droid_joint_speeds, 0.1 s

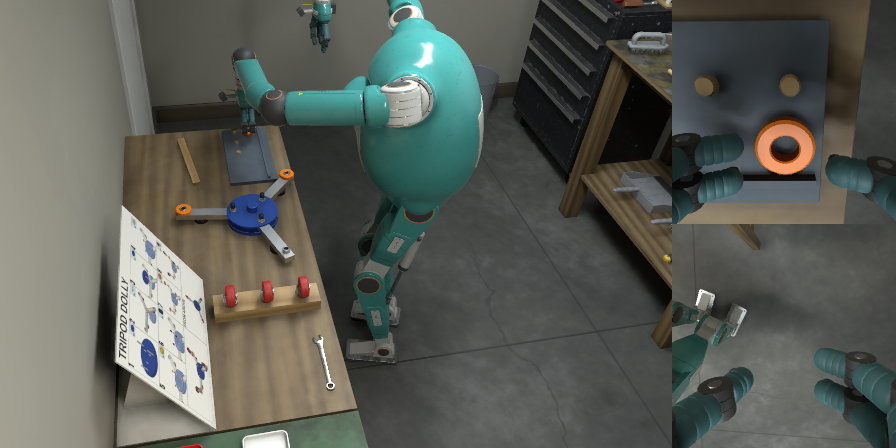R joints 70 96 -41 131 -69 96 -62, 307 -310 210, 0 0 -100, 47 -88 0, 40, tips 0 -29 145, 12 28 146, -12 28 146. L joints 86 20 -68 69 -101 90 -8, 495 -31 36, -1 0 -100, 29 -96 -1, 47, tips 0 33 130, 12 -31 130, -12 -32 131. Torso joints 484. Base. Camera 46 1694 1187, 6 -75 -66, -99 -13 5

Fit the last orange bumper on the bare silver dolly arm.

[-0.01, 0.01, 0.00, 0.00, 0.00, -0.01, -0.01, 0.69, 0.000, 0.000, 0.000, 0.000, 0.000, 0.000, 0.000, 0.000, 0.000, 0.02, -0.03, 0.00, -0.05, 0.01, 0.01, -0.02, 0.63, 0.000, 0.000, 0.000, 0.000, 0.000, 0.000, 0.000, 0.000, 0.000, 0.000, 0.000, 0.000, 0.00]
